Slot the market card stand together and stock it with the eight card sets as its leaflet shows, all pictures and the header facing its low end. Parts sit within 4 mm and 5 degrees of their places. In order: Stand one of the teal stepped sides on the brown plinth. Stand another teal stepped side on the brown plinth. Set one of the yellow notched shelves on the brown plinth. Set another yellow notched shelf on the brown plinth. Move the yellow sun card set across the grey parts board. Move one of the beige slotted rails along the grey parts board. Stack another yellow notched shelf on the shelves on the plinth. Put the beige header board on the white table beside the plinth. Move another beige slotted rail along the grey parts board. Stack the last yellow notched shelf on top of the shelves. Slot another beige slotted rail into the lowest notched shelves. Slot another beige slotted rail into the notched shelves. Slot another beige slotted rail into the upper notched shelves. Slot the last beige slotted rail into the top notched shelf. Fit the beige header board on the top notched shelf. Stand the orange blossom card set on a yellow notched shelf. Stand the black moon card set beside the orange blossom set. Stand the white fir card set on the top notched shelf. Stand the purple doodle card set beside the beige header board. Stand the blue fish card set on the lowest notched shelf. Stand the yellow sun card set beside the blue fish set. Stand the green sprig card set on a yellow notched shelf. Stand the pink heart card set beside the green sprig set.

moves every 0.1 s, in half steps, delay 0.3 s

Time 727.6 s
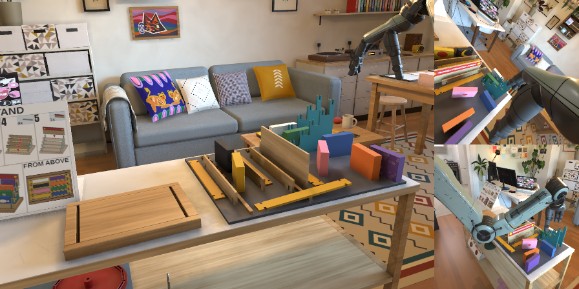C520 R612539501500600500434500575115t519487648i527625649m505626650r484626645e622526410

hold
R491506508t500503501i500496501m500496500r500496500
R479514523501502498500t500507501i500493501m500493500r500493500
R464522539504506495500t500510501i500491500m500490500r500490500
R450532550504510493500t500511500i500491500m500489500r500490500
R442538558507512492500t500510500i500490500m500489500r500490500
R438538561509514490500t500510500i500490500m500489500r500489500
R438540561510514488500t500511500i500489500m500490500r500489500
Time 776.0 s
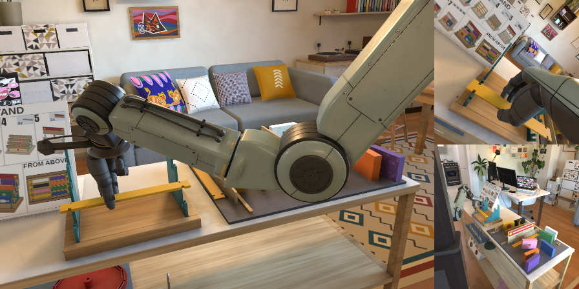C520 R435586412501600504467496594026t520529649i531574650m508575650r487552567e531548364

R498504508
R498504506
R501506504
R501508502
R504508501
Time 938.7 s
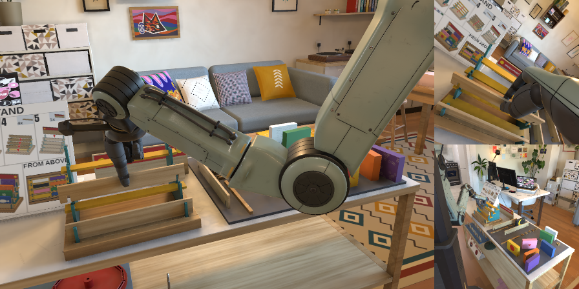C520 R442580421498600508474492596000t519547648i522567650m508554576r487552568e533556368

R500512500
R500514500
R500514500
R502514501
R502514501
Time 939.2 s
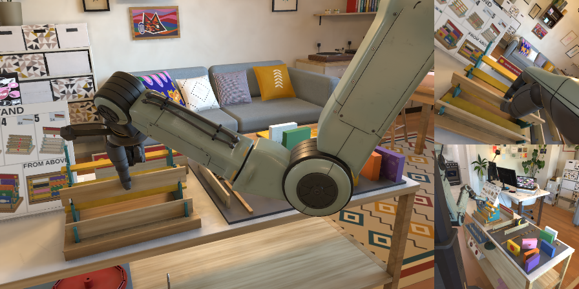C520 R443582421498600509475491596000t519547648i522567650m508554576r487552568e535556367

R502510501
R502506501
R502506501
R502508501
R500506500
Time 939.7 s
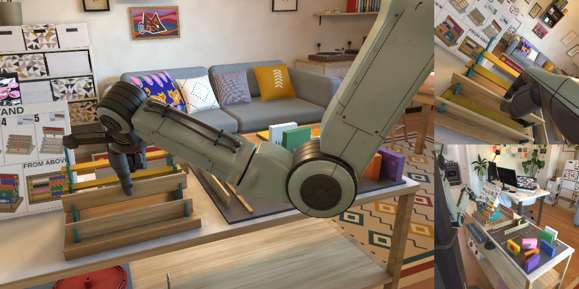C520 R443586421498600509475491596000t519547648i522567650m508554576r487552568e536557367

hold
hold
hold
R500506500
R500512500
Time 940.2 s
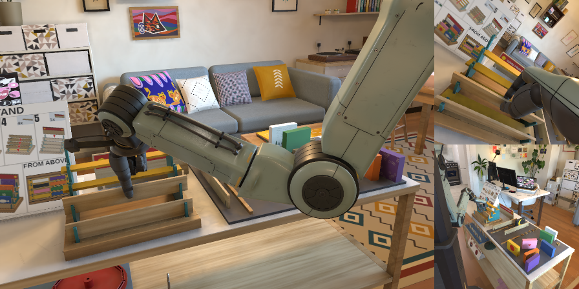C520 R443587421498600509475491596000t519547648i522567650m508554576r487552568e536557367

R500512500
R500508500
hold
hold
Rt502506498i501494498
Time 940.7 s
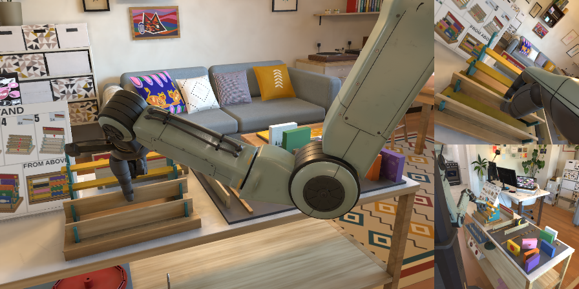C520 R443590421498600509475491596000t519547648i522567650m508554576r487552568e537557367

Rt500499500i500499500
Ri500501500
hold
Rt500500499i500501500
Rt500499500i500502500
Rt500496500i499505500
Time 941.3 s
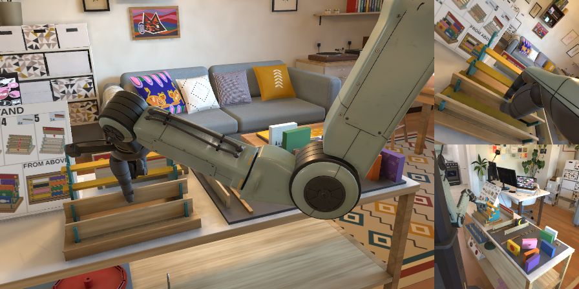C520 R443590421498600509475491596000t519545649i522568650m508554576r487552568e537557367

Rt500496500i499506500
hold
Rt500499500i499504500
R500492500
R500476500
R500462500t500499500i500498500m500499505r500498504
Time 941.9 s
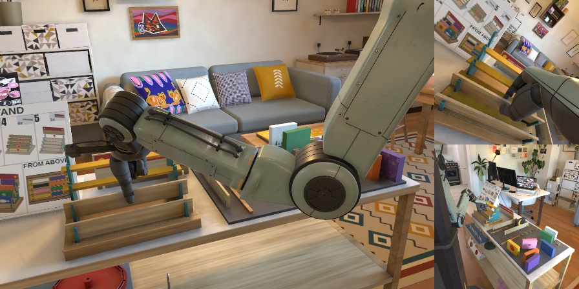C520 R443590421498600509475491596003t519541648i521573650m508554576r487552568e537557367

R500460500r500497507
R500470500m500499509r500497508
Rt500499500m500500505r500499507
Rm499502505r500500505
Rm500500503
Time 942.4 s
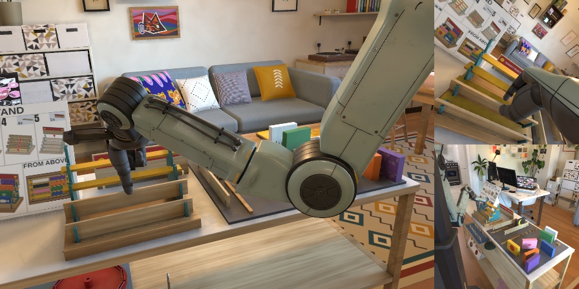C520 R443582421498600509475491596004t519540648i521574650m508553580r487549573e535556367

R500498500m500500503r500500502
R507488504498496499500t500497500i499503500
R519472512498486499500m500500502
R541466522499476498500i500502500
R570472531499464498500m500499501
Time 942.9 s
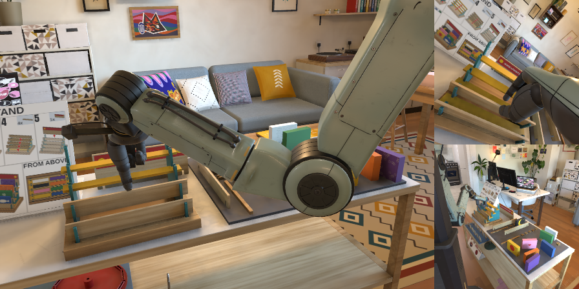C520 R443581421498600509474491596004t519540648i521573650m508553587r487548579e535556368

R589482536498454499500m500499501
R596490534498450499500
R591494533498450499500
R578498533498450499500
R567502536499452498500
